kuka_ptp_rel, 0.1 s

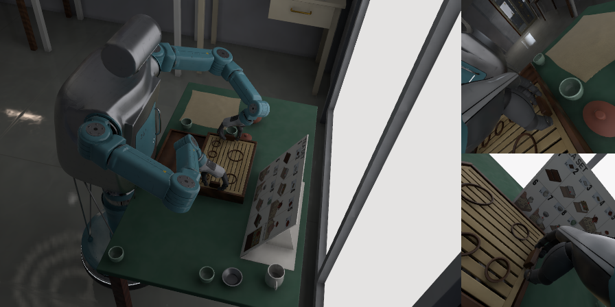R joints 88 18 -110 122 32 -90 112, 414 -27 63, 1 0 -100, 100 1 1, 45, tips 15 17 124, 22 83 126, 4 71 123. L joints 82 41 -89 87 103 -104 -133, 417 256 64, 0 1 -100, 100 0 0, 44, tips 16 -16 125, 22 -81 126, 4 -70 124. Torso joints 254. Base. Camera 602 -1047 1280, -9 70 -71, 97 21 8

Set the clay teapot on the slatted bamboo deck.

R: GRIP(69.7)
R: SET_middle({middle_x 0.0, middle_y 2.1, middle_z -0.2})
L: GRIP(73.7)
L: SET_thumb({thumb_x 0.0, thumb_y 5.0, thumb_z -0.9})
L: SET_index({index_x 0.0, index_y -5.1, index_z 0.1})
L: SET_middle({middle_x 0.0, middle_y -6.5, middle_z -0.1})
